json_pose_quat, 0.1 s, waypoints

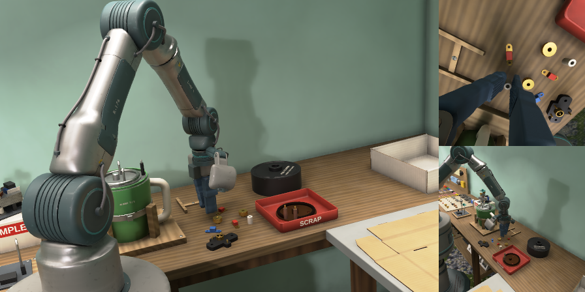R 550 -150 34, -1 0 -100, -77 -63 0, 12. Camera -866 -457 681, 93 17 -31, 15 -98 -10
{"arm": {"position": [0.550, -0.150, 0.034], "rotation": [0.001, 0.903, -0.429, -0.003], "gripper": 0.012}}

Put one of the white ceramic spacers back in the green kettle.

{"arm": {"position": [0.545, -0.137, 0.120], "rotation": [0.002, 0.901, -0.433, -0.003], "gripper": 0.009}}
